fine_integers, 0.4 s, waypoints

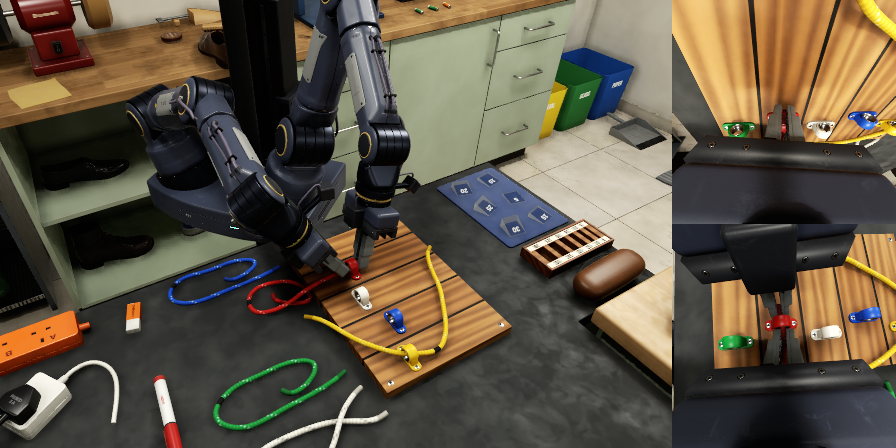R 352 395 902, -36 47 -80, 66 74 14, 7. L 316 424 897, 28 -7 -96, 63 77 12, 6. Camera 979 638 1558, -72 -28 -64, -36 93 -1
35238,39543,90182,-8648,-24158,-4617,653,31567,42391,89677,9849,26777,407,635

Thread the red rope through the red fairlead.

35275,39520,90184,-8618,-24095,-4684,1953,31552,42379,89673,9853,26766,423,46
